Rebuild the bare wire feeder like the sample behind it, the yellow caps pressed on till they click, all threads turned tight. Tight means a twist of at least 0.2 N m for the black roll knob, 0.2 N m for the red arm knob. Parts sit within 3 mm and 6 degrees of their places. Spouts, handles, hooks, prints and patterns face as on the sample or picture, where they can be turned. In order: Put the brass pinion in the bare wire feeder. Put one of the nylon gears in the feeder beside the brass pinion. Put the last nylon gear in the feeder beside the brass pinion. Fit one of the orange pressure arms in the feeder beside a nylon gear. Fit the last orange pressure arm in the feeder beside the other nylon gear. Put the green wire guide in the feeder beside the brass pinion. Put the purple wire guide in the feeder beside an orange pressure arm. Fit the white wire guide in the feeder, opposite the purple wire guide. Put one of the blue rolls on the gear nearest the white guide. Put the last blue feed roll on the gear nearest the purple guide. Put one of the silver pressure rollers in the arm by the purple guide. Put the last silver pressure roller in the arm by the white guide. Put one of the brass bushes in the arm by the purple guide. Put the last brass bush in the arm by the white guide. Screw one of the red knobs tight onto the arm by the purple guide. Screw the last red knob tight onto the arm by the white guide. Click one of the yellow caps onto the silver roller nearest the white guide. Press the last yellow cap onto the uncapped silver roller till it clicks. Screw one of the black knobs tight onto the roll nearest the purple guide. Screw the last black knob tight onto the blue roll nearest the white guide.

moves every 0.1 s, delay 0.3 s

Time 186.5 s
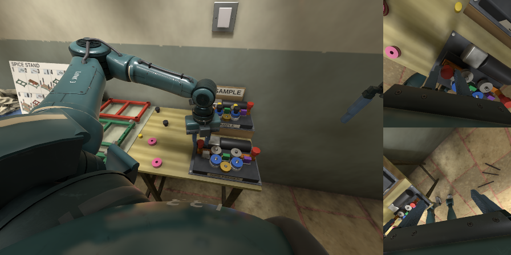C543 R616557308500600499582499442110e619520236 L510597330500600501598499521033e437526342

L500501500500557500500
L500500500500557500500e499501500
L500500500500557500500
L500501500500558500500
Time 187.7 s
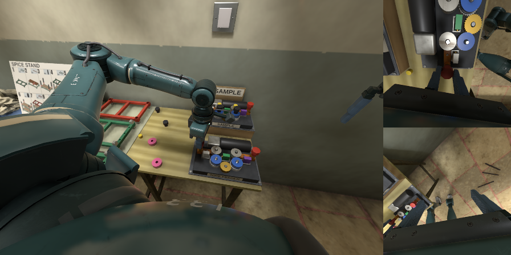C543 R616557308500600499582499442110e619520236 L510597330501600501454501411028e437528342

L500501500500558500500
L500501500500558500500
L500501500500558500500e501500500
L500501500500558500500
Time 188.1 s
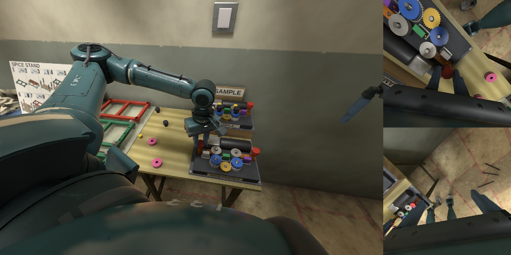C543 R616558308500600499582499442110e619520236 L510597330501600501403501474028e437528342

L500501500500558500500
L500501500500558500500e500500500
L500501500500557500500
L500501500500553500500
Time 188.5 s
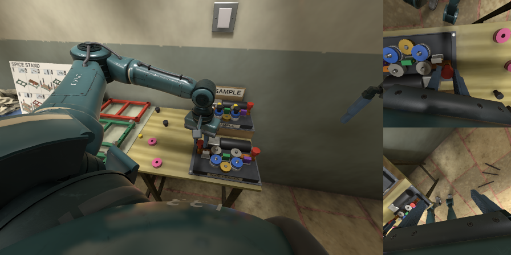C543 R616557308500600499582499442110e619520236 L510597330501600501416501554028e437528342

L500501500500535500500
hold
hold
hold
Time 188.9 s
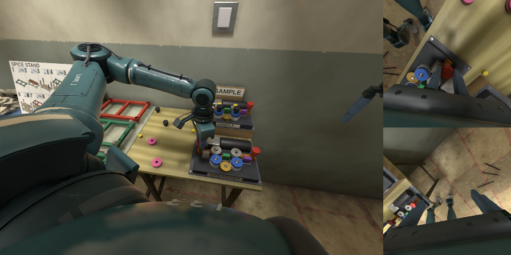C543 R616557308500600499582499442110e619520236 L510597330501600500482500598028e437529342

L500501500500477500510e500498500
L500501500500454500508
L500500500500442500500
L500500500500442500500e499499500
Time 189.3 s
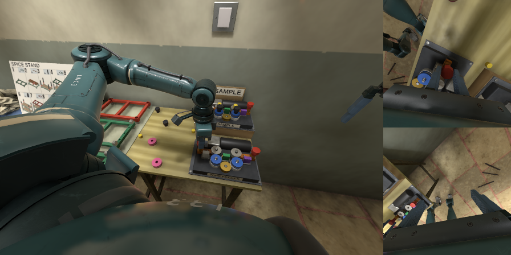C543 R616557308500600499582499442110e619520236 L510597330501600501494500600028e437529342

L500500500500442500500
L501500500501443500500e501496500
L500500500500443500500
L500499500500443500500
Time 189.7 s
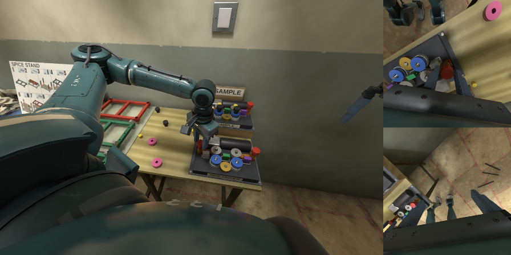C543 R616557308500600499582499442110e619520236 L510597330501600500428501570036e437529342

L500499500500443500500e501498500
L500500500500442500500
L500500500500442500500
L500501500500442500500e501499500
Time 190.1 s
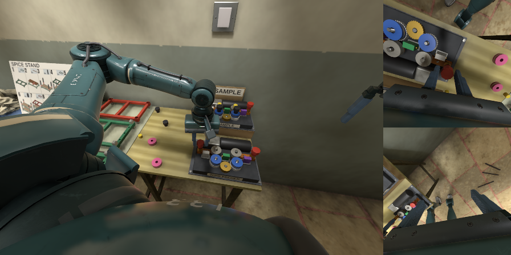C543 R616557308500600499582499442110e619520236 L510597330501600501400501494036e437528342

L500500500500443500500
L500500500500443500500
L500500500500442500500e500498500
L500500501500442500500
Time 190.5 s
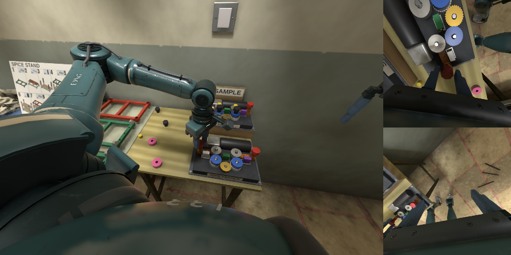C543 R616557308500600499582499442110e619520236 L510597330501600501438502422036e437528342

L500500500500443500500
L500500500500442500500e501498500
L500500500500442500500
L500500500500443499500
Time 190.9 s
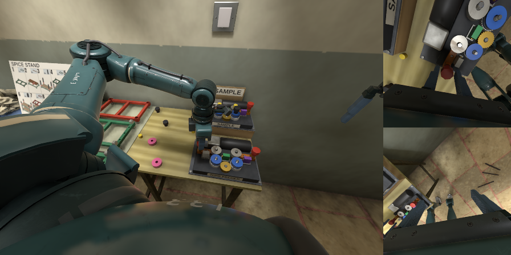C543 R616557308500600499582499442110e619520236 L510597330501600501515501401036e437527342

L500500500500443499500e498500500
L500500500500443500500
L500500500500443500500e500498500
L500500500500450500486
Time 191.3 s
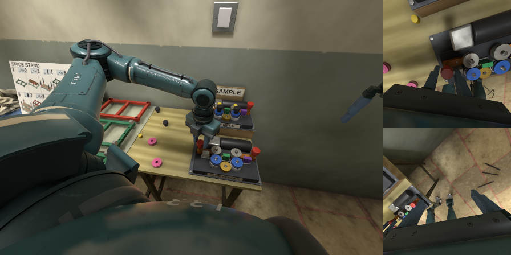C543 R616557308500600499582499442110e619520236 L510597330501600501584500445036e437527342

L500500500500488500500
L500500500500531500500e499500500
L500500500500554500500
L500500500500558500500e499500500
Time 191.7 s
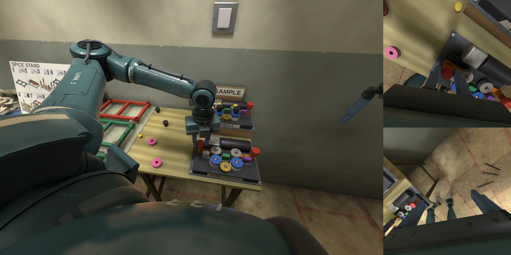C543 R616558308500600499582499442110e619520236 L510597330501600501598499521031e437527342

L500500500500557500500
L500500500500558500500
L500500500500557500500e500498499
L500500500500558500500
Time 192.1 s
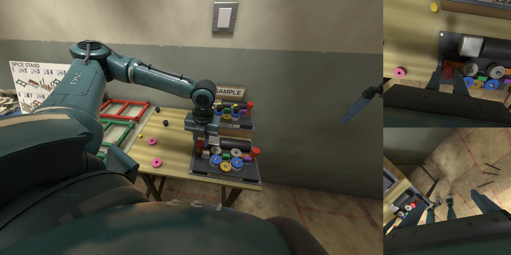C543 R616557308500600499582499442110e619520236 L510597330501600501593500463028e437527342

L500500500500558501500
L500500500500558501500
L500500500500557500500e501499500
L500500500500557500500
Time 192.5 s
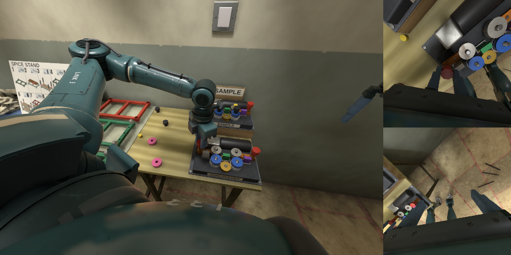C543 R616557308500600499582499442110e619520236 L510597330501600501535501406028e437527342

L500500500500558500500
L500500500500558500500
L500500500500558500500e500500500
L500500500500557500500
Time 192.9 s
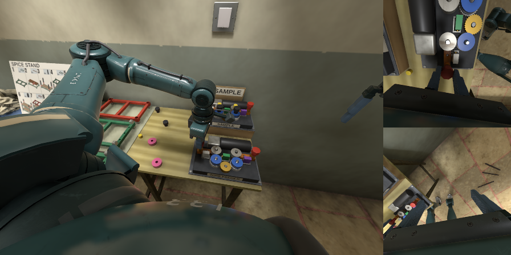C543 R616557308500600499582499442110e619520236 L510597330501600501454501411028e437527342

L500500500500558500500
L500500501500559500500e500500500
L500500501500558500500
L500500500501557500500
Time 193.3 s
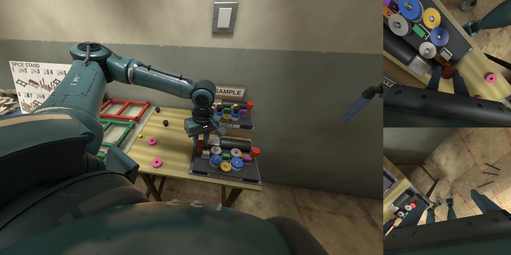C543 R616557308500600499582499442110e619520236 L510597330501600501404501474028e437528342

L500500500501558500500e500500500
L501500500500557500500
L501500500500558500500
L501500500500554500500e502498500
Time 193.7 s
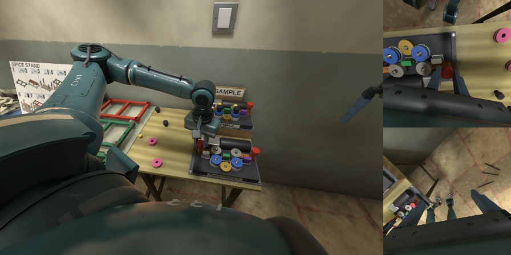C543 R616558308500600499582499442110e619520236 L510598330501600501416501555028e437529342

L501500500500535500500
L501500500500513500500
hold
hold
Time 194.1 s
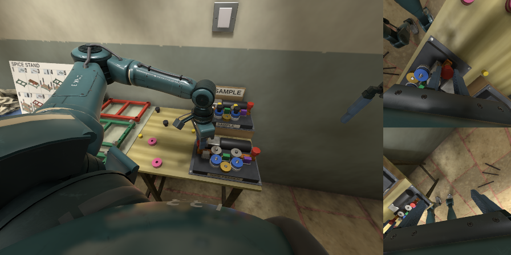C543 R616557308500600499582499442110e619520236 L510597330501600500482500598028e437529342

L501500500501477500510
L501500500501454500508
L500501500500443500500
L500501500500442500500e500497500
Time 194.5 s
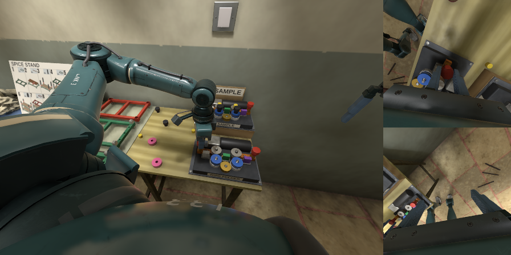C543 R616557308500600499582499442110e619520236 L510597330501600500494500600028e437528342

L500500500500442500500
L500499500500443500500
L499500500500442500500
L499500500500443500500e499499500
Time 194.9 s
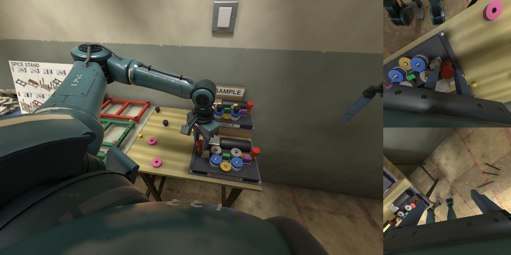C543 R616557308500600499582499442110e619520236 L510597330501600501428500570036e437528342

L500500500500443500500
L501500500500443500500e501497500
L500501500500442500500
L500500500500442500500
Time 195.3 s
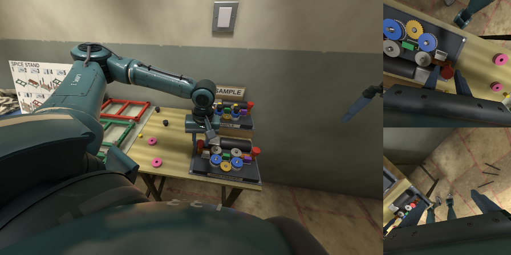C543 R616557308500600499582499442110e619520236 L510597330501600501400501494036e437528342

L500500500500441500500e500498500
L500500500500442500500
L500500500500443500500
L500500500500442500500e500499500
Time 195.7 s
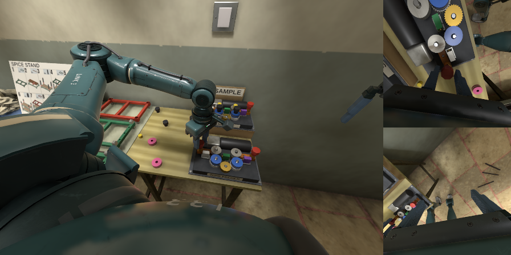C543 R616557308500600499582499442110e619520236 L510597330501600501437501423036e437528342

L500500500500442500500
L500499500500442500500
L500500500500442500500e500498500
L500500500500442500500
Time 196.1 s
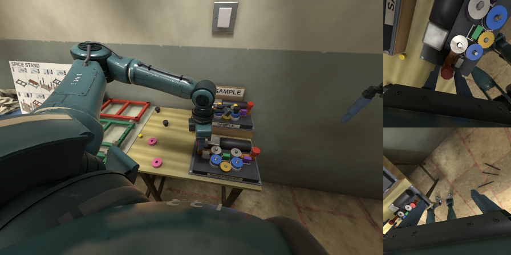C543 R616557308500600499582499442110e619520236 L510598330501600501515501401036e437528342

L500500500500442500500
L500500500500443500500e500499500
L500500500500443500500
L500500500500451500486
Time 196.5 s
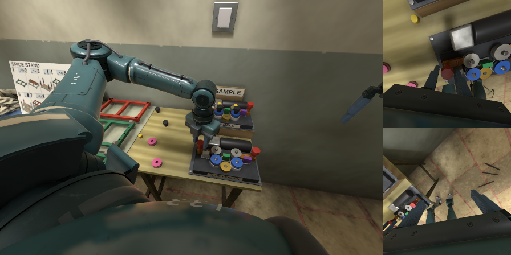C543 R616557308500600499582499442110e619520236 L510597330501600501584500446036e437527342

L500501500500488500500
L500500500500530500500e499499500
L500500500500553500500
L500500500500558500500e499500500
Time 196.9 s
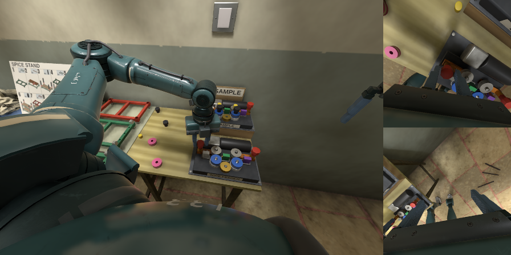C543 R616557308500600499582499442110e619520236 L510598330500600501598500521035e437527342

L500500500500558500500
L500500500500558500500e499500500
L500500500500558500500
L500500500500558500500e499500500
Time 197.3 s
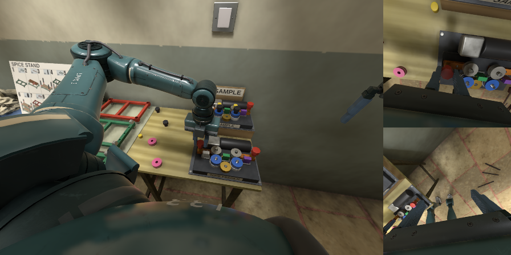C543 R616557308500600499582499442110e619520236 L510598330500600501593500463028e437527342

L500500500500558500500
L500500500500557500500e499500500
L500500500500558500500
L500500500500558500500e500498499
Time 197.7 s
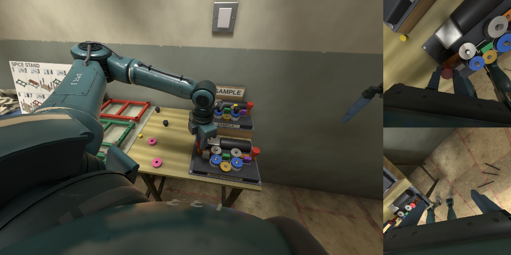C543 R616557308500600499582499442110e619520236 L510598330501600501534501406028e437528342

L500500500500558500500
L500500500500558501500
L500500500500558501500
L500500500500558500500e502499500
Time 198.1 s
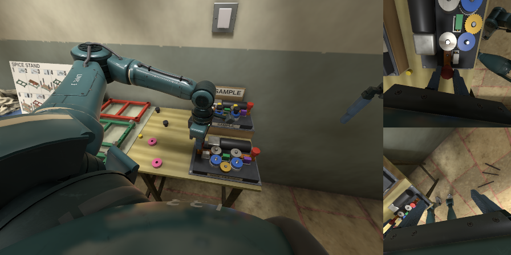C543 R616557308500600499582499442110e619520236 L510598330501600501454502411028e437528342

L500500500500558500500
L500500500500558501500
L500500500500558501500
L500500500500557501500e502498500
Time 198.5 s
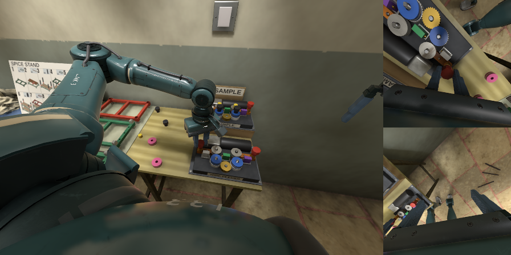C543 R616557308500600499582499442110e619520236 L510597330501600501403502475028e437528342

L500500500500558501500
L500500500500558501500
L500500500500558500500e502500500
L500500500500554500500
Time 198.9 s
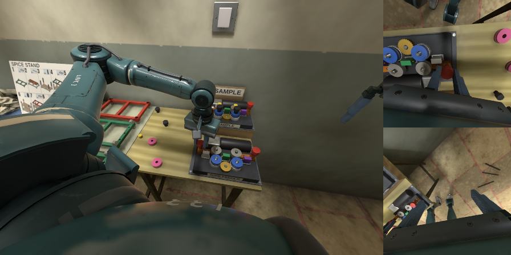C543 R616557308500600499582499442110e619520236 L510597330501600501416501554028e437528342

L500500500500535500500
L501500500500514500500
hold
hold
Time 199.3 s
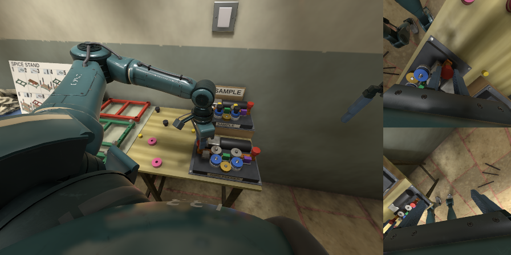C543 R616557308500600499582499442110e619520236 L510597330501600500482500598028e437528342

L500500500500477500510
L500500500501454500508
L500500500500443500500e500498500
L500500500500442500500
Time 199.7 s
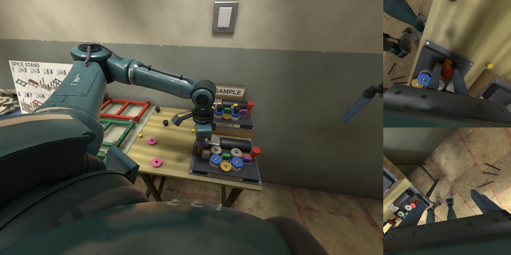C543 R616557308500600499582499442110e619520236 L510597330501600500494500600028e437529342

L500500500500442500500
L500501500500442500500e500499500
L500500500500442500500
L500500500500443500500
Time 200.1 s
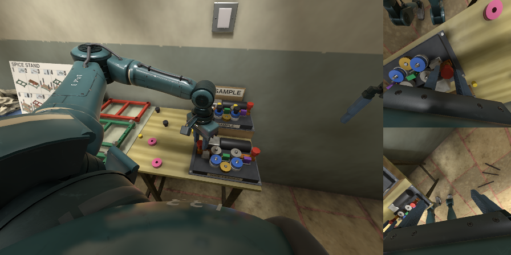C543 R616558308500600499582499442110e619520236 L510598330501600501429500570036e437529342

L500500500500442500500e500499500
L500500500500442500500
L500500500500442500500e501498500
L500500500500443500500
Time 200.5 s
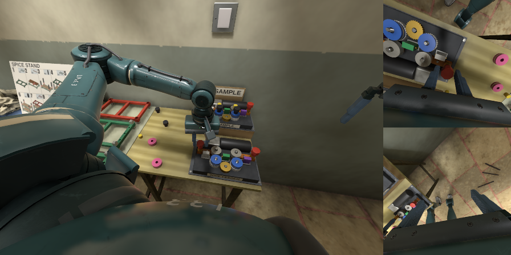C543 R616558308500600499582499442110e619520236 L510598330501600501400501494036e437529342

L500500500500443500500
L500500500500442500500e500499500
L500500500500441500500
L500500500500443500500e500498500
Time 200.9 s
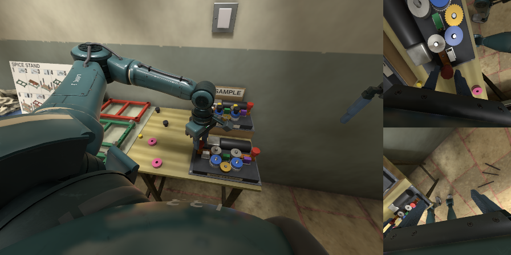C543 R616558308500600499582499442110e619520236 L510598330501600501437502422036e437529342

L500500500500442500500
L500500500500442500500e500498500
L500500500500442500500
L500500500500443500500e499498500
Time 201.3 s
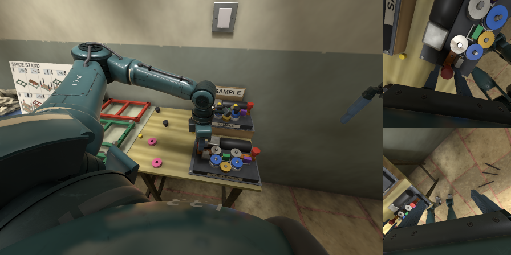C543 R616558308500600499582499442110e619520236 L510598330501600501515501401036e437528342

L500500500500442499500
L500499500500443499500e500497499
L500500500500442500500
L500500500500450500486
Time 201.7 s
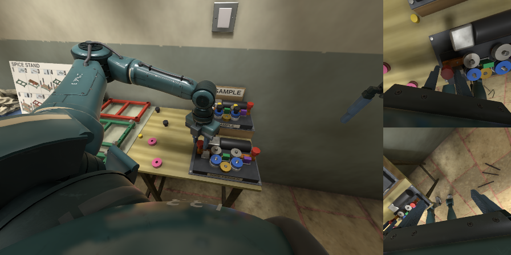C543 R616557308500600499582499442110e619520236 L510598330500600501584500445036e437528342

L500500500500489500500
L500500500500530500500e500499500
L500500500500553500500
L500500500500558500500
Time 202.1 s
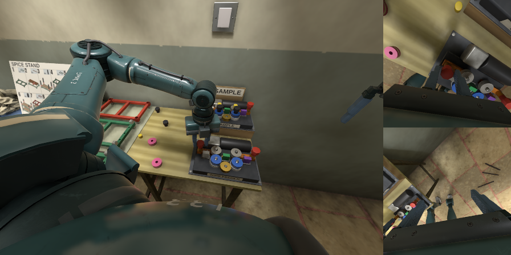C543 R616557308500600499582499442110e619520236 L510598330501600501598499521031e437527342

L500500500500558500500e499501500
L500500500500557500500
L500500500500558500500
L500500500500558500500e500501500
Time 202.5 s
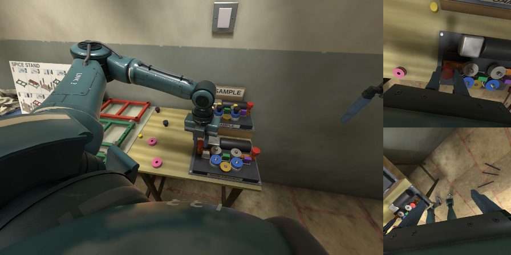C543 R616557308500600499582499442110e619520236 L510598330501600501593500463028e437528342

L500500500500558501500
L500500500500559501500e502498500
L500500500500559500500
L500500500500558500500
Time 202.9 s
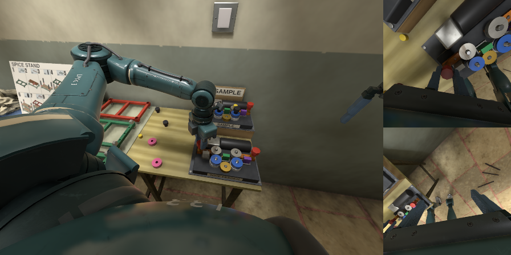C543 R616558308500600499582499442110e619520236 L510598330501600501536501407028e437528342

L500500500500558500500e500500500
L500500500500558500500
L500500500500557500500
L500500500500558500500e500501500
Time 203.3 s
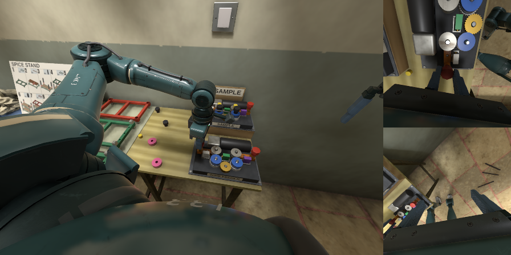C543 R616557308500600499582499442110e619520236 L510598330501600501454501411028e437528342

L500500500500557500500
L500500500500558500500e501500500
L500500500500557500500
L500500500500557500500e500500500
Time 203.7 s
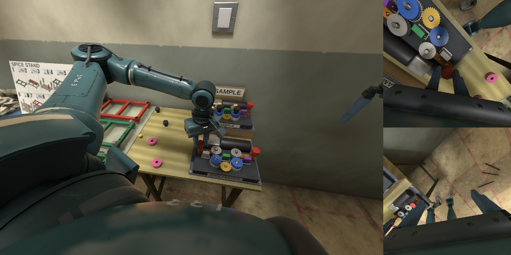C543 R616557308500600499582499442110e619520236 L510598330501600501403501475028e437529342

L500500500500558500500
L500500500500558500500e500500500
L501500500500557500500
L501500500500554500500e502497500
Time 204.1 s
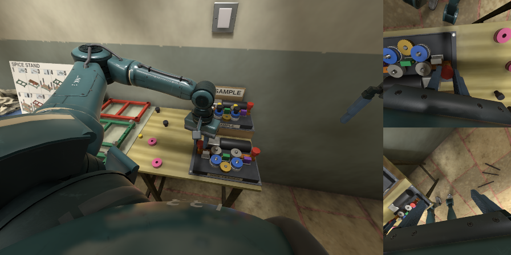C543 R616558308500600499582499442110e619520236 L510598330501600500416501555028e437529342

L501500500500534500500
L501500500500513500500
hold
hold
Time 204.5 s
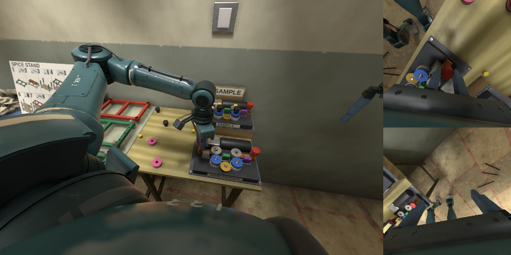C543 R616557308500600499582499442110e619520236 L510598330501600500482500598028e437529342

L501500500500478500510
L501500500500455500508
L501500500500444500500
L499501500500445500500e499499500
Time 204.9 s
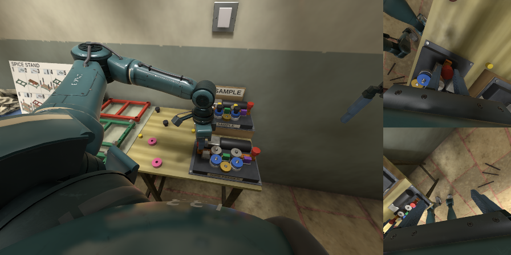C543 R616557308500600499582499442110e619520236 L510598330501600500494500600028e437528342

L499500500501445500500
L500500500501445500500
L500500500500444500500e500500500
L500500500500444500500
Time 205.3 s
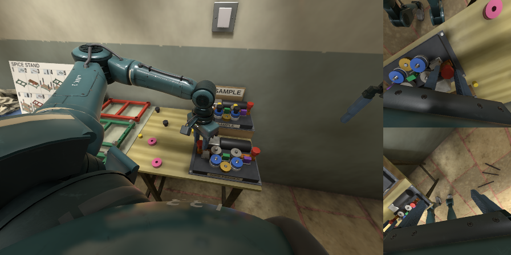C543 R616557308500600499582499442110e619520236 L510598330501600500430500572036e437529342

L500500500500445500500e502496499
L500500500500444500500
L500499500500444500500
L500500500500445500500
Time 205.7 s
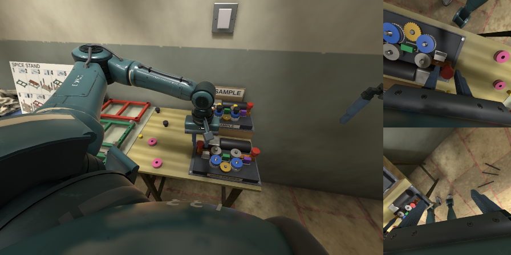C543 R616558308500600499582499442110e619520236 L510599330501600501400501500036e437529342

L500501500500444500500e499499501
L500500500500444500500
L500500500500444500500
L500501500500445500500e499500500
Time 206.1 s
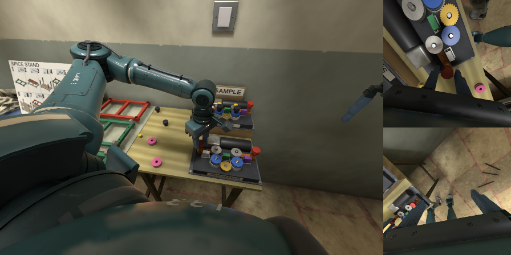C543 R616557308500600499582499442110e619520236 L510597330501600501431501428036e437528342

L500500500500444500500
L500499500500444500500e501496499
L500499500500444500500
L500500500500445500500
